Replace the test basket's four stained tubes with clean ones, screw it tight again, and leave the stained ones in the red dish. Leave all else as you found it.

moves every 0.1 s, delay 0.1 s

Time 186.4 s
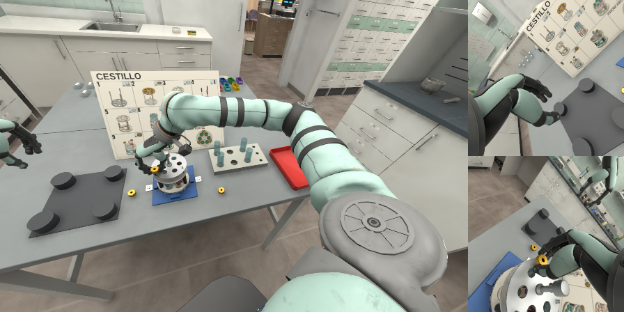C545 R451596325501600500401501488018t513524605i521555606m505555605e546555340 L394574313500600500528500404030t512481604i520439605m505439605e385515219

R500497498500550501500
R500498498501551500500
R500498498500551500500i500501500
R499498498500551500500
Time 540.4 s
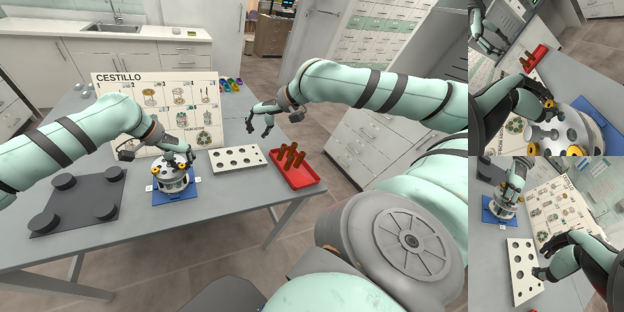C545 R523575349500600500417500555028t513519604i520560605m505559605e606528300 L468596331500600500403500474015t515474605i520448605m505446605e413554262

L500498499500477501500t500501500i499499500m500499500
L499498499500459501500t500502500i499498500m500498500
L500499498500451500500i500497500m500497500
L501498498501450499500t500501500m500499500
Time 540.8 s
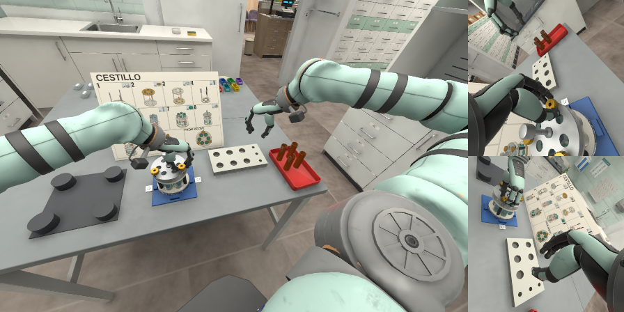C545 R523575349500600500417500555028t513519604i520560605m505559605e606528299 L468597331499600499424499435020t515477605i520445606m505444605e407549259

L501498497501450499500
L501498498500450500500e524459506
L501498499500449500500t499501500
L500498499501449500500
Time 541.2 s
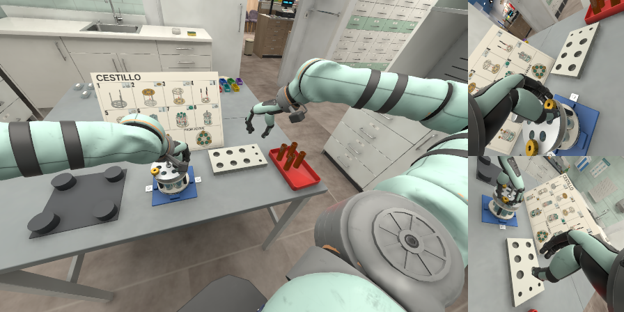C545 R523575349500600500417500555028t513519604i520560605m505559605e606528299 L468597331500600499489499401022t515478605i520443606m505444605e411530259

L500498499501449501500t498501500
L500498499500452501500
L500497499500470501500
hold
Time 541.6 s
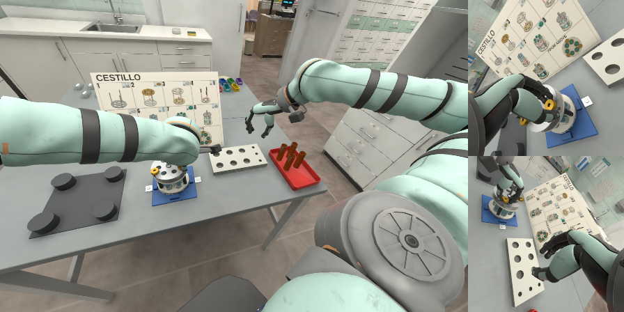C545 R523575349500600500417500555028t513519604i520560605m505559605e606528299 L468596331501600500556500417023t513478605i520443606m505444605e429521264

L500498498500498501500
hold
hold
Lt500495500i500504500m500503500
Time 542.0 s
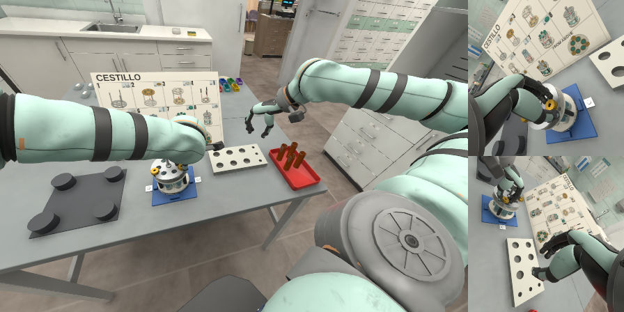C545 R523575349500600500417500555028t513519604i520560605m505559605e606528300 L468596331500600500560500420023t513478605i520443606m505444605e432521264

Lt500496499i500502500m500501500
L500499498500501500500t500491498i499504499m500503499
L499499498500505500500t501489497i499505498m500505498
L499499499500522500500t501492498i500504499
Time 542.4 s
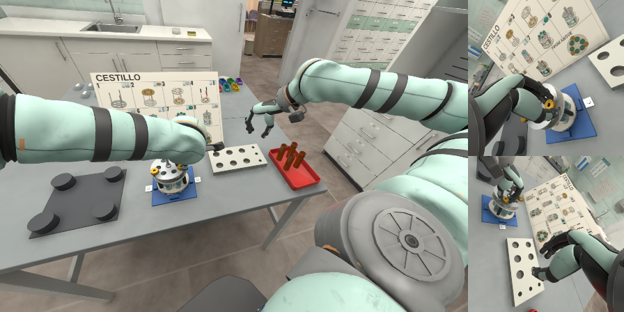C545 R523575349500600500417500555028t513519604i520560605m505559605e606528299 L468596331500600500558500419016t513475605i520446605m505445605e432521264

L499498499500540500500m500504499e462512491
L499498498500549499500t500491498
L499499498500551499500t500490497i499504499m500504499
L499499499500551500500t499489497m500505498
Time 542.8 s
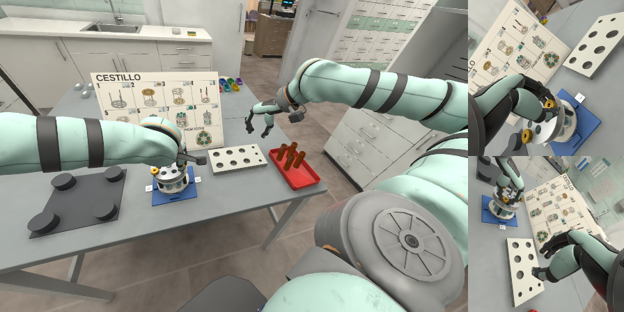C545 R523575349500600500417500555028t513519604i520560605m505559605e606528300 L468596331500600499502499400015t514474605i520447605m505446605e418525261

L499499499500551500500
L499498500500551499500
L499498500500551499500
L499499500500551499500
